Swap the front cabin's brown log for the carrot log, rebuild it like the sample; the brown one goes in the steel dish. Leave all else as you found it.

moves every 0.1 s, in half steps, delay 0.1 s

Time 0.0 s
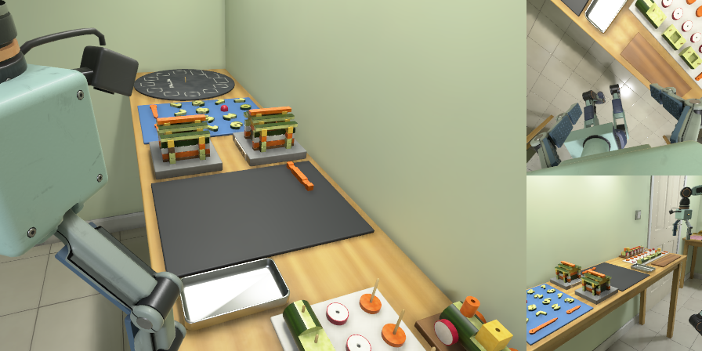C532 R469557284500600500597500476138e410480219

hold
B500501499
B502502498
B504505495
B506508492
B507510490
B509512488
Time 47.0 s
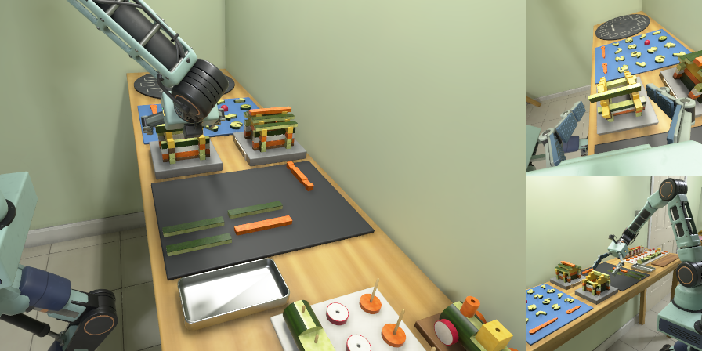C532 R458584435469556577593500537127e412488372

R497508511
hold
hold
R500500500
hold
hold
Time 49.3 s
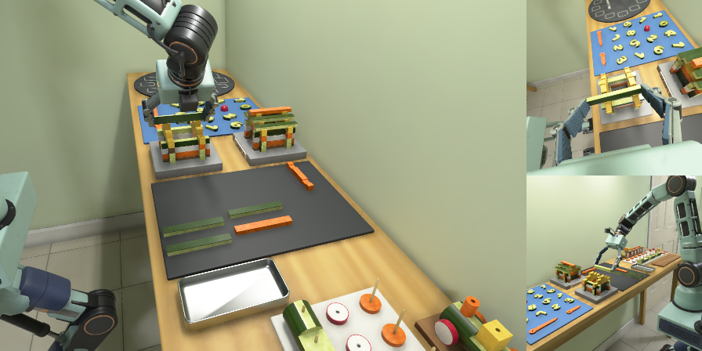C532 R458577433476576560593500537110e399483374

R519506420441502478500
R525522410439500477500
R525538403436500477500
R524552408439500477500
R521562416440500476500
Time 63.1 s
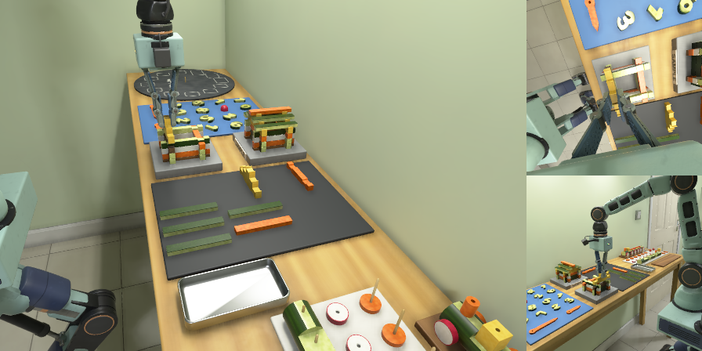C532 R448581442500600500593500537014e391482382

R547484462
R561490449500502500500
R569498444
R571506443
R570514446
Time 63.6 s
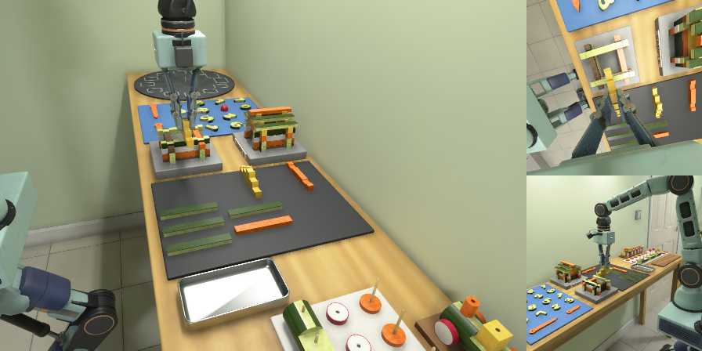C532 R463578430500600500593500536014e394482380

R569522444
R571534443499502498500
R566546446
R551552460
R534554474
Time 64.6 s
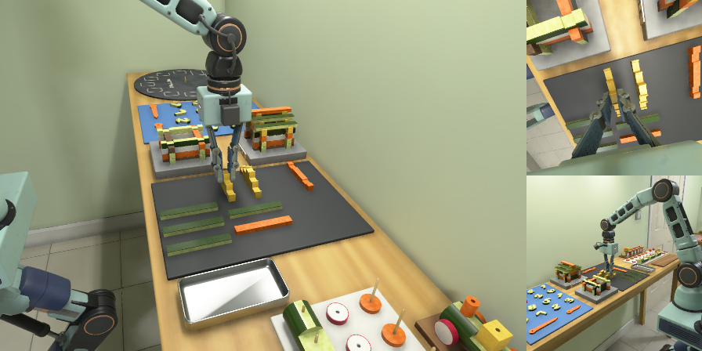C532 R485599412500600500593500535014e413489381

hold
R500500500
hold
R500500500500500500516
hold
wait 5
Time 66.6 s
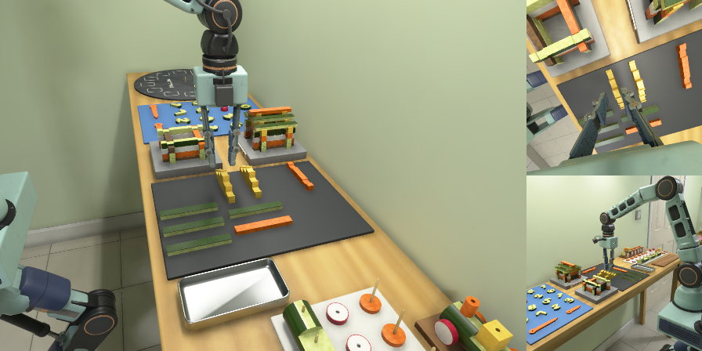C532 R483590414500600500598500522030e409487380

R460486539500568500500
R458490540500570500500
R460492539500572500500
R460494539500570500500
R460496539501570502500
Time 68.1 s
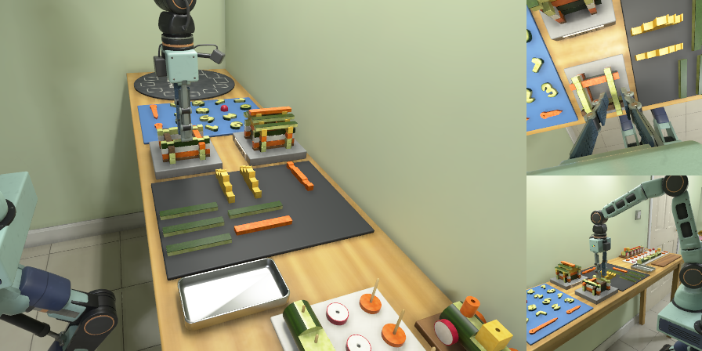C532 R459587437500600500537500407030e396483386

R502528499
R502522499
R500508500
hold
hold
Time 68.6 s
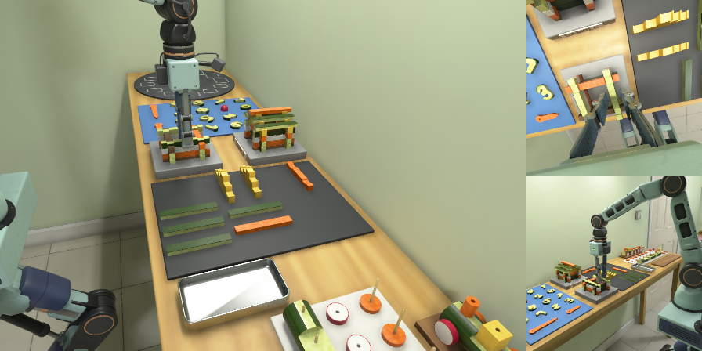C532 R459591437500600500537500407030e397484387

R500500500500500500481
hold
hold
hold
hold
hold
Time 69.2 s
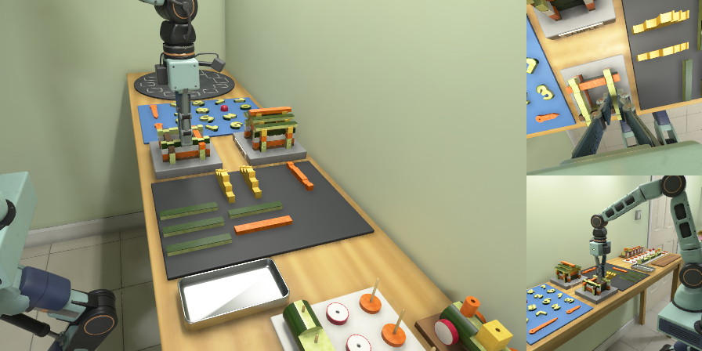C532 R459591437500600500537500407014e397484387

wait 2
R500486500
R501474497
R501480486
R504494468500502500500
R509506444
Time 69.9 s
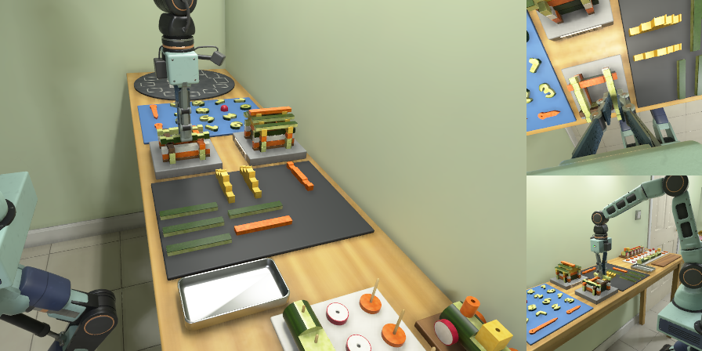C532 R460587435500600500537500407014e396483386

R512514424
R512522417500502500500
R513528414
R513530414
R512532417500502500500
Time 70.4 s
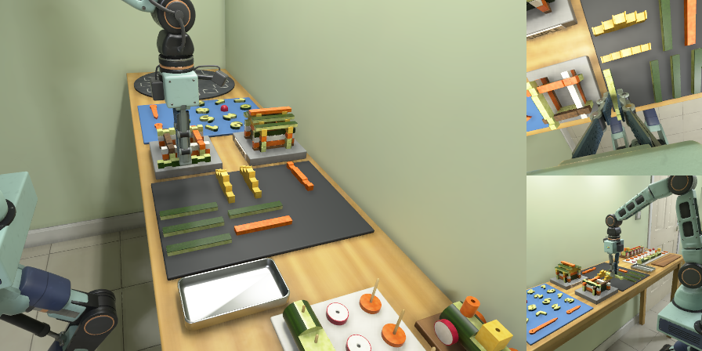C532 R463592414500600500536500407014e393482380

R509534435
R507532459
R503530482
R501528495
R500524500
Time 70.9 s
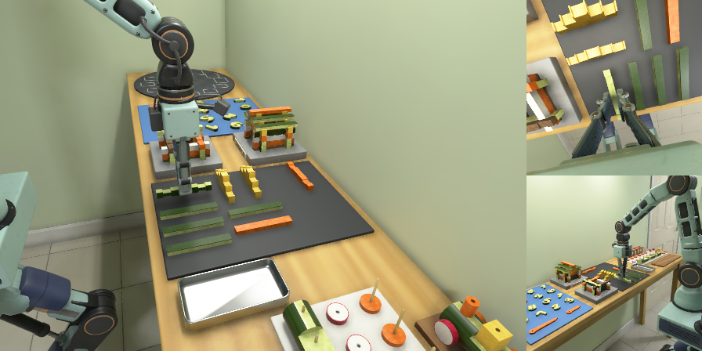C532 R465601401500600501535501406014e395482378

R500518500
hold
hold
R500502500500500500516
hold
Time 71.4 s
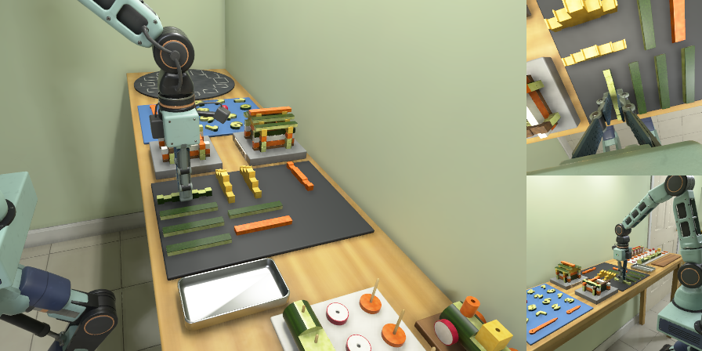C532 R465604401500600500535500406014e397483379

hold
hold
R500496500
R500480500
R499464503
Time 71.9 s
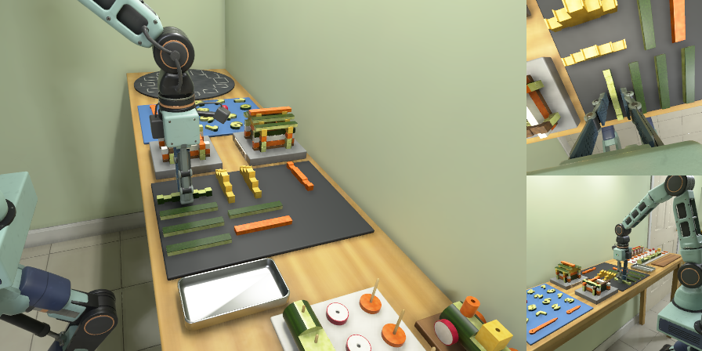C532 R465604401500600500535500406030e397483379

R496458516
R491460537
R485462566
R480464590
R477466601500498500500
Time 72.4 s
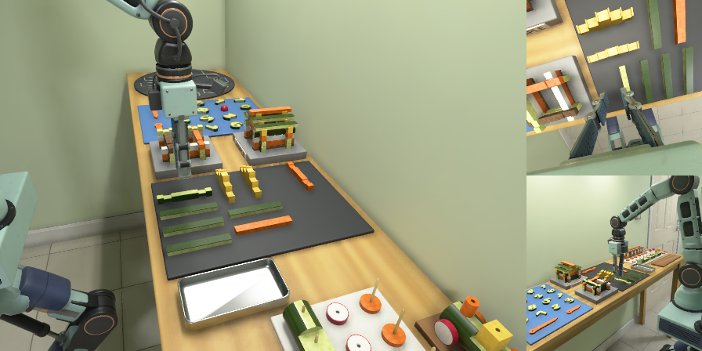C532 R463593412500600500535500406030e392482378

R476470599
R476478599
R477484601
R477490601500498500500
R477494596
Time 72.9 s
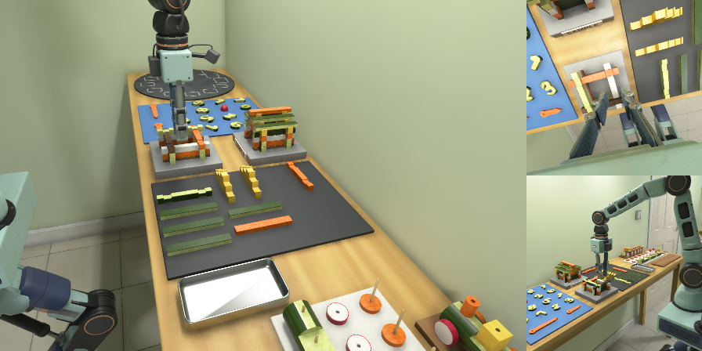C532 R457586437500600500536500407030e394483385

R482500573
R489502550
R497504523
R500504504
hold
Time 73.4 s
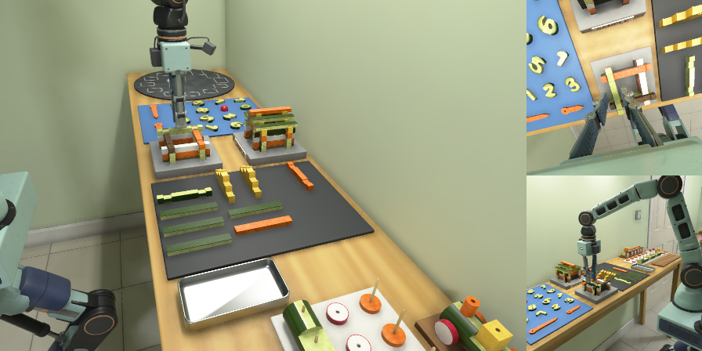C532 R452586454500600499537499407030e398485392

hold
R501514497
R501528497
R502522499
R500508500
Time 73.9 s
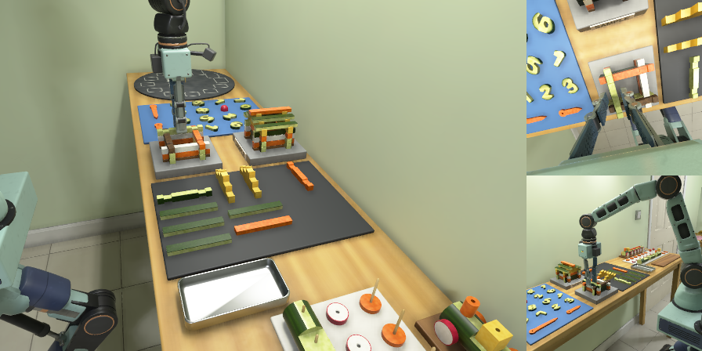C532 R453590454500600500537500407030e399486393

hold
hold
R500500500500498500481
hold
hold
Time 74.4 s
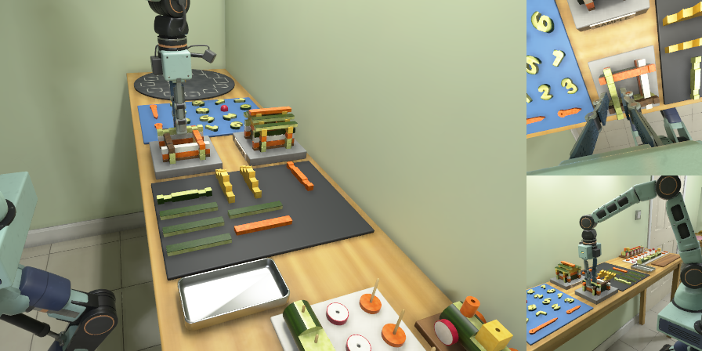C532 R453591454500600500537500407023e399486393

hold
hold
hold
R500486500
R501474497
R503474485
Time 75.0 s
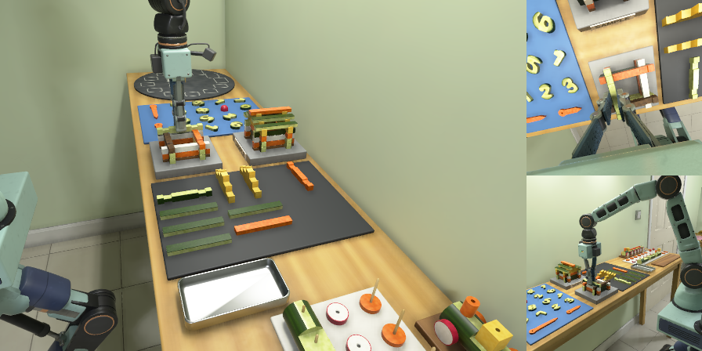C532 R453589454500600500537500407013e398486393

R507482464501502502500
R512490436
R516498415
R517508405500502500500
R518518402
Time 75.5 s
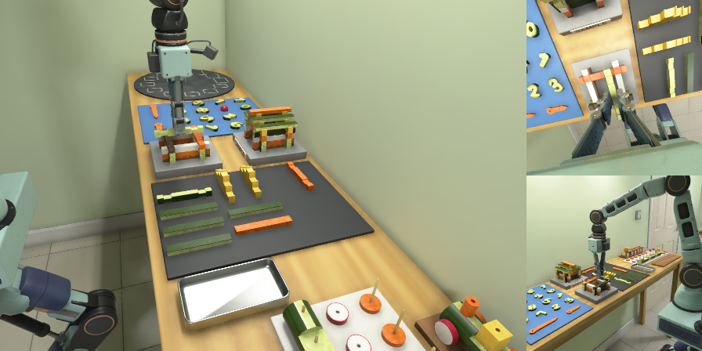C532 R455585441500600501537501407013e394483386

R518530402
R517540405
R513546430498502501500
R508548454
R504546479
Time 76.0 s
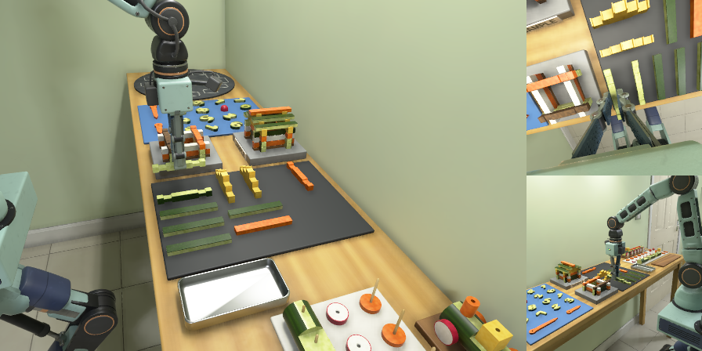C532 R460594416500600501535501406013e392482379

R501542493
R500532500
R500520500
R500508500
hold
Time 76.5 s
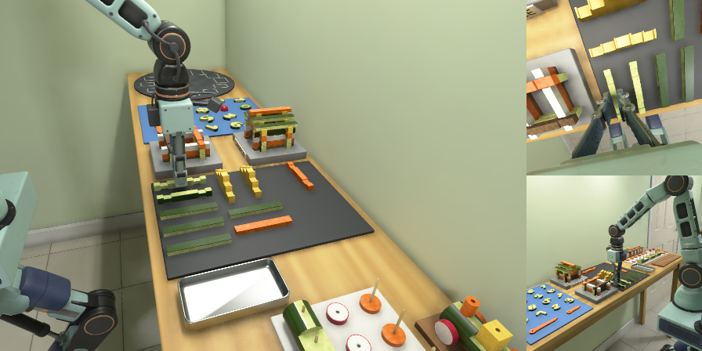C532 R460604413500600500535500406014e396483381

hold
R500506500500500500516
hold
R501502502
hold
R500488500
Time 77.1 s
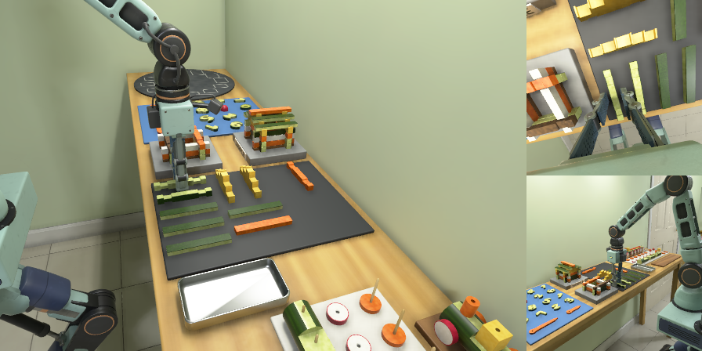C532 R460605413500600500535500406030e397483381

R500472500
R498456504500494500500
R496448509500484500500
R492448518500470500500
R487450530500454500500
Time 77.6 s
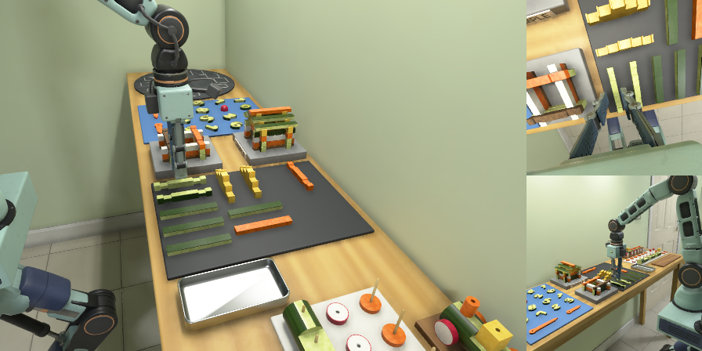C532 R460596414500600500540500408030e392482379

R483458539500442500500
R483468539500438500500
R483478539500438500500
R483486539500442500500
R482494538498442501500
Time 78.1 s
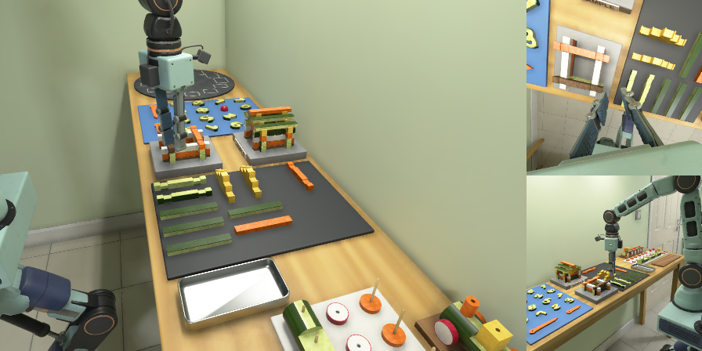C532 R456585424500600501581500441030e388481379

R485498538500440500500
R483502539500440500500
R482506538500440500500
R483510539500440500500
R483510539500440500500
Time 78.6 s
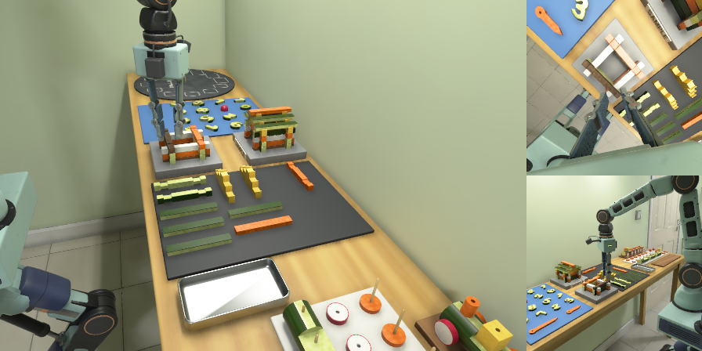C532 R451585435500600500600500495030e389481381

R486510536500448500500
R491510524501464502500
R495510512501478502500
R498508504
hold
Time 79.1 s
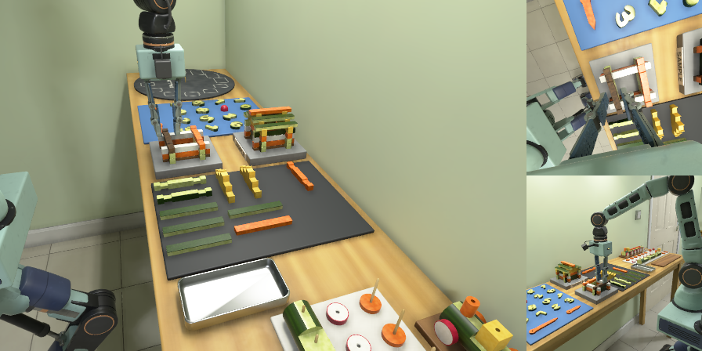C532 R448588442500600500593500536030e392482384

R500502500
hold
hold
R500514500
R500526500499500498500
R500522500
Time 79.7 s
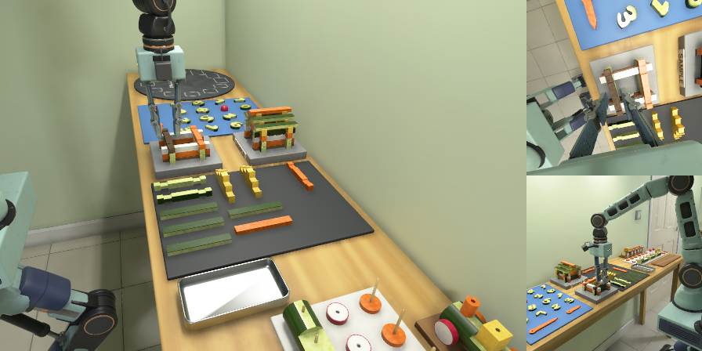C532 R448589443500600500593500536030e393482384

R500508500
R500502500
hold
R500500500500500500481
hold
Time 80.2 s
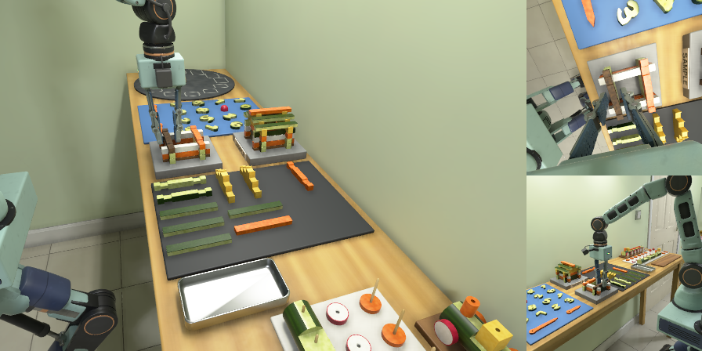C532 R448593443500600500593500536030e394483385

hold
hold
hold
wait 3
R500488500
R501474497
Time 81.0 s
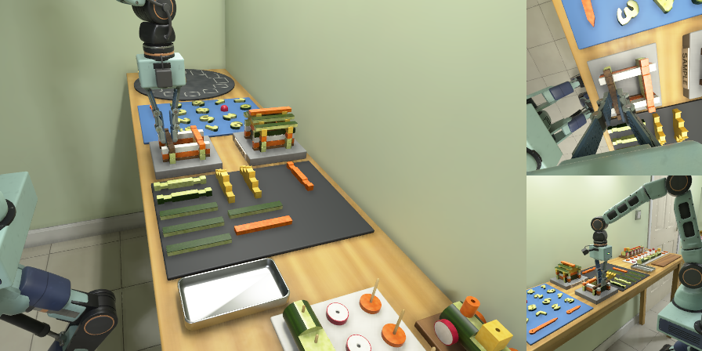C532 R448592443500600500593500536013e394483385

R506474483502506499500
R515482466500516500500
R530488439501528502500
R538494418501536502500
R541498407500542500500
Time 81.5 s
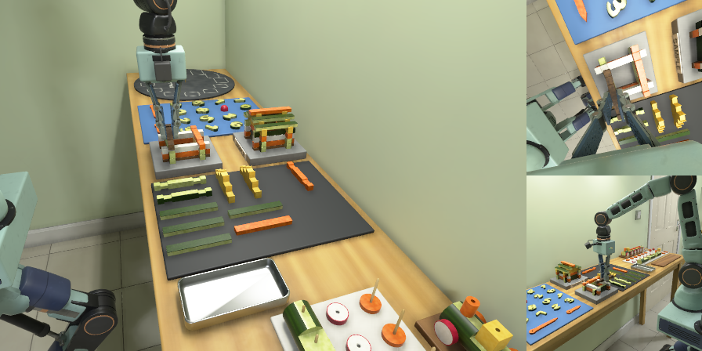C532 R451587435500600500597500525013e390482381

R542502409499542498500
R544506408498542501500
R543506406498542501500
R542508409499540498500
R542510409499540498500
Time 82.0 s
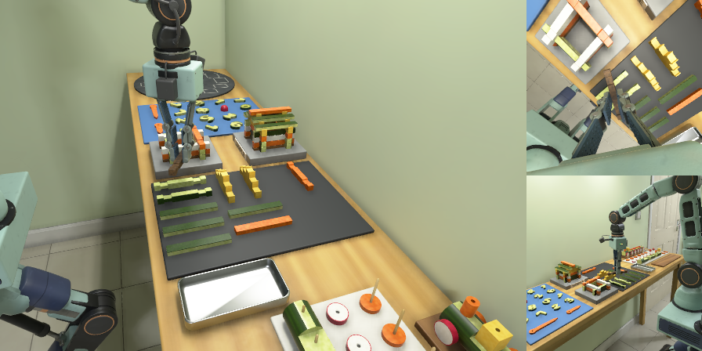C532 R463588409500600501599500485013e390481377

R542512409498542501500
R542514409498542501500
R543514406499542498500
R543514406499542498500
R543512411499540498500
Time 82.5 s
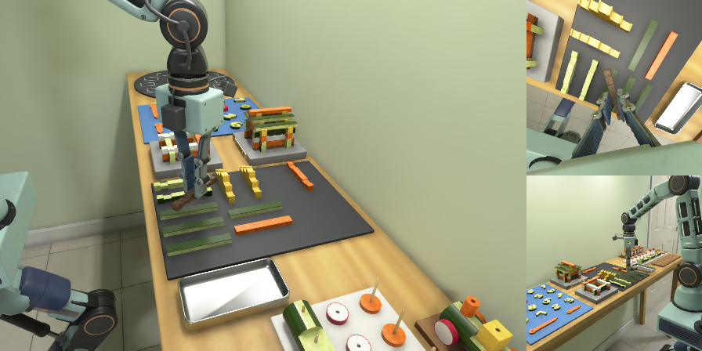C532 R475591383500600501585500447013e397482374

R543514411500540500500
R543514406498542501500
R543514406497542499500
R543512411499542498500
R542512412499540498500
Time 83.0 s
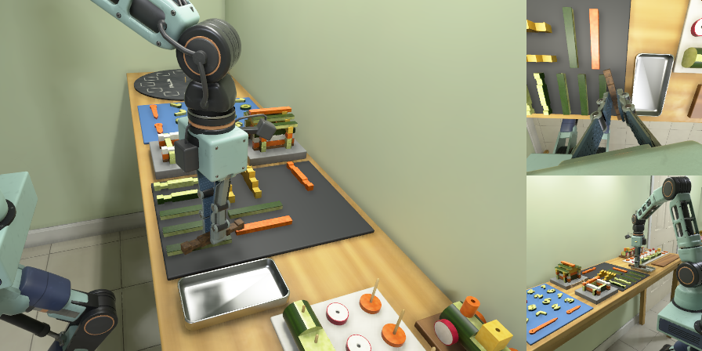C532 R487595358499600501558501418013e409487371

R532512431499530498500
R519510457499520498500
R510506481499510498500
R503506494
hold
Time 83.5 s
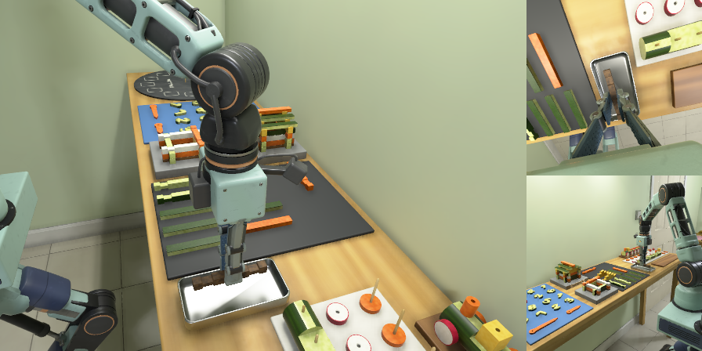C532 R495598342500600501536501407013e419491367

hold
hold
R507510496500502500500e513506506
R512520493500504500500
R510528494
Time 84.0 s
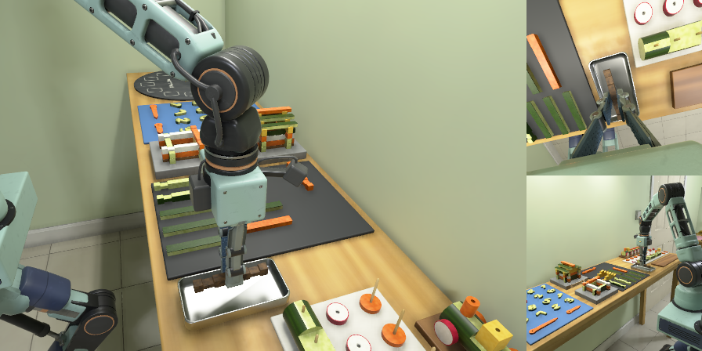C532 R495599342500600500535500406013e420492367

R502528496
R500522500
R500512500
hold
hold
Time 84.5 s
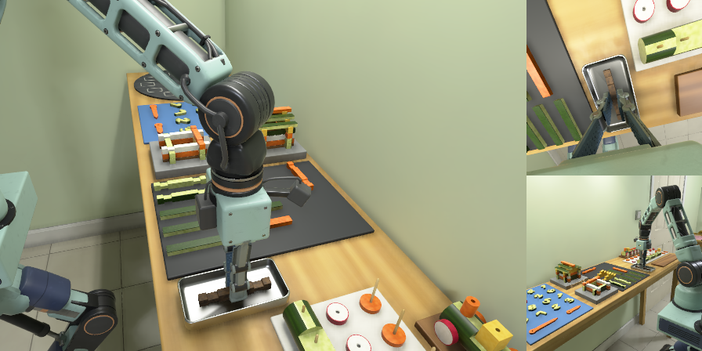C532 R497605341500600500534500406013e423494367

R500500500500500500513
hold
hold
hold
R500498500
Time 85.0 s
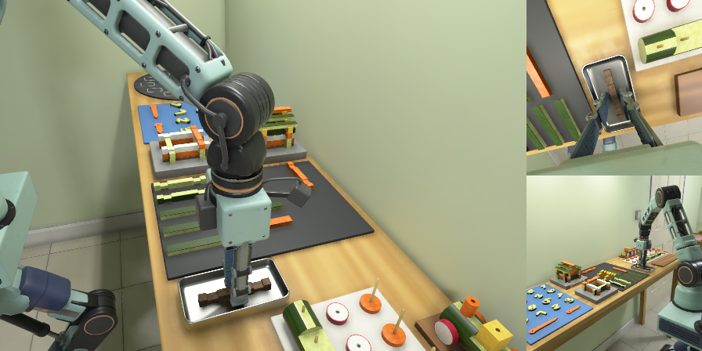C532 R497605341500600500534500406027e423494367

R500480500
R499460503500498500504
R505456518500492500500
R513468539500480500500
R524478567500464500500
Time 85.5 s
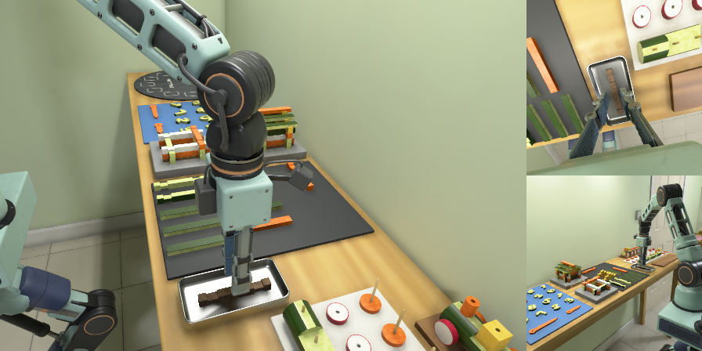C532 R497600341501600500535500406028e421492368

R533482590498452501500
R536488599498448501500
R534494600500446500500
R534498600502446499500
R535500602500446500500
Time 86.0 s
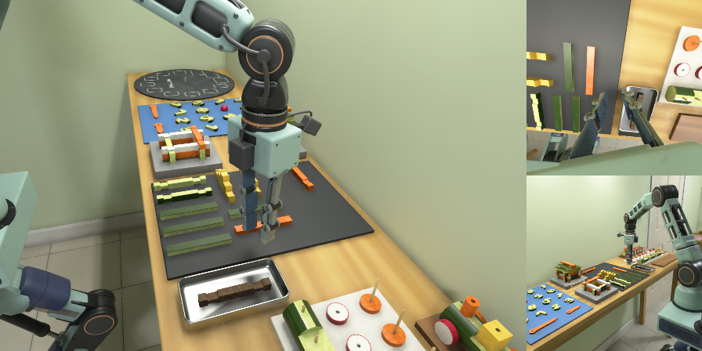C532 R505594366500600500572500431031e423494373

R536504599500448500500
R536504604502446499500
R534506600500446500500
R536508599500446500500
R536510599500446500500
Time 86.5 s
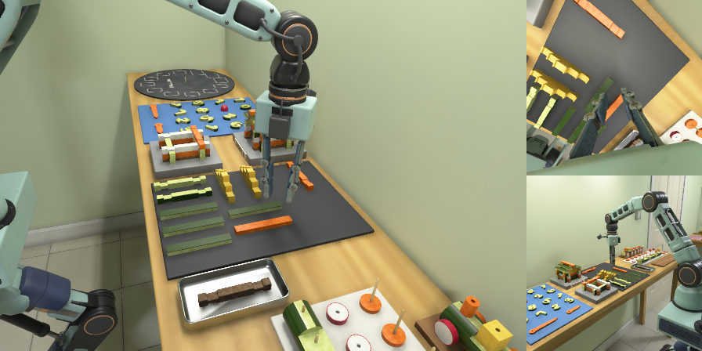C532 R515595394500600500597500476031e431501381

R536508599502446499500
R535508602502446499500
R533510599502448499500
R526510573500462500500
R518508547500474500500
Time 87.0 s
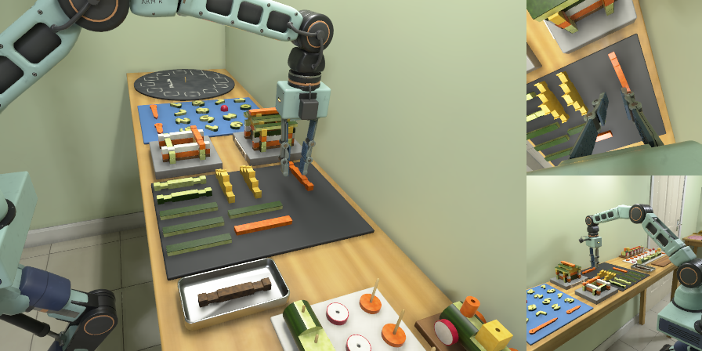C532 R524597421500600500596500527031e443515391

R509506525501488497500
R502504508
R500500500502500499500
hold
hold
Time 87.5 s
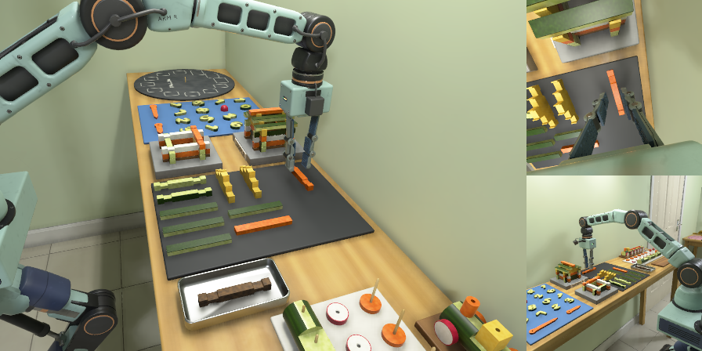C532 R527599428500600500592500538031e446520394

hold
hold
R505504497
R510510494
R507516496
R502518499
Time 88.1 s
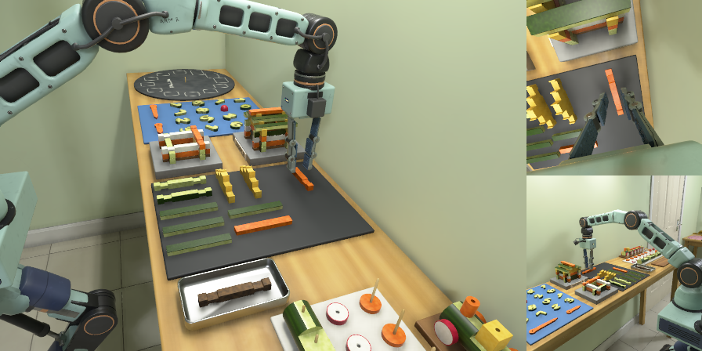C532 R528600427500600500592500538031e446521394

R500518500
R502516499
R500512500
R500506500
hold
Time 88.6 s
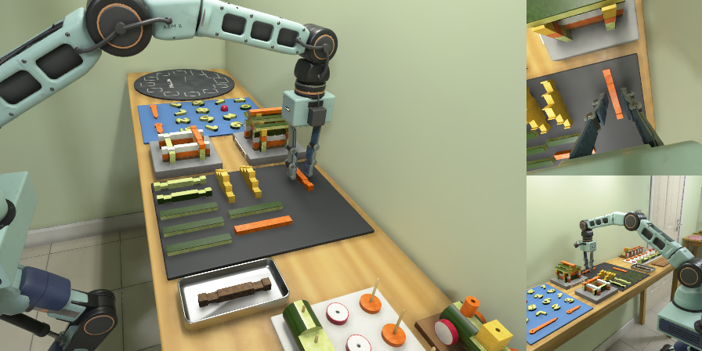C532 R528604427500600500592500538031e447522394

R500500500500502500481
hold
hold
hold
hold
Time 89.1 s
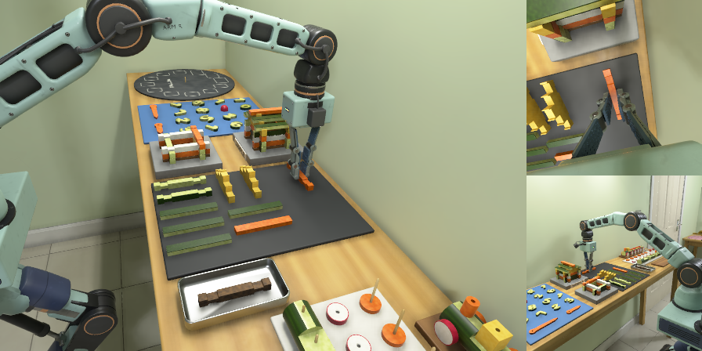C532 R528604427500600500593500537014e447522394

hold
R500492500500500500497
R498484501
R483476503
R465472506
R438468512
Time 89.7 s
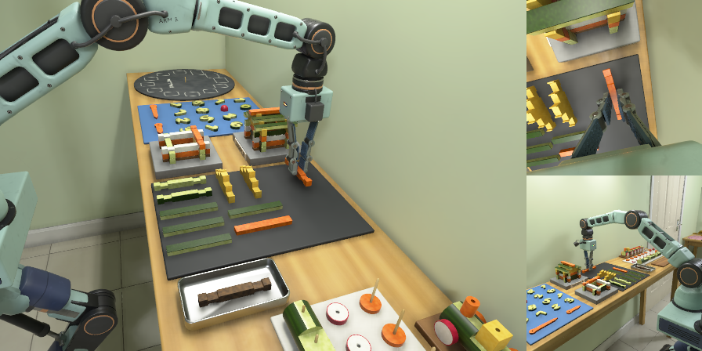C532 R526601427500600500593500537014e446520394

R418468517
R406466517
R406468517
R406474517
R407478519
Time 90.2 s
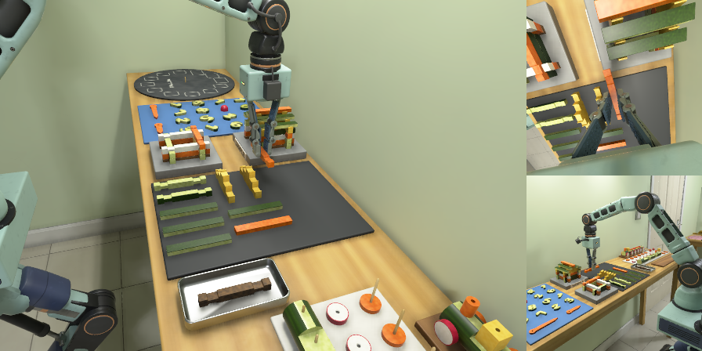C532 R502592432501600500593499537014e429501392

R409482518499502503500
R407484519
R406488517
R406492517
R409496518
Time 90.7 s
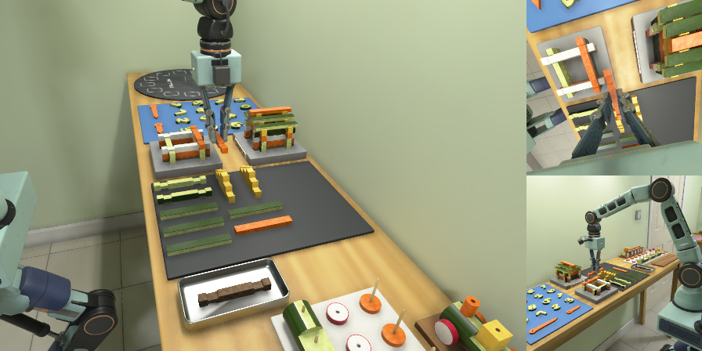C532 R479588436501600500593500537014e410489389

R407498519
R407502519
R411504518501502502500
R430506515
R457506509
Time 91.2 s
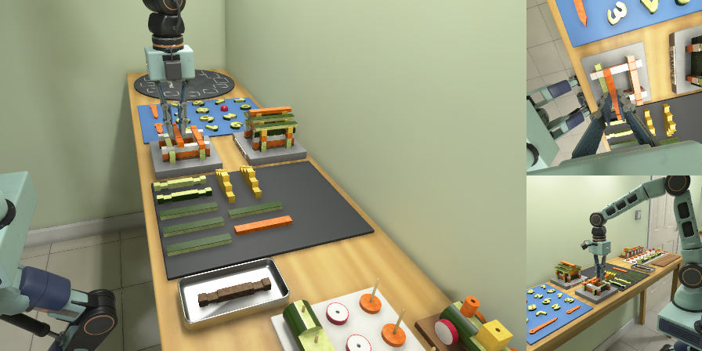C532 R451588442501600500593499536014e395483385

R480506505
R494506501
hold
hold
hold
hold
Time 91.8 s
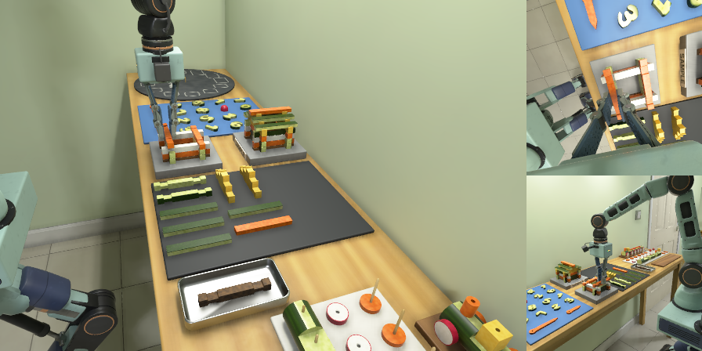C532 R447589443500600500593500536014e392482384

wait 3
R502504499
R503508498499500498500
R502512499
R500512500
R500512500
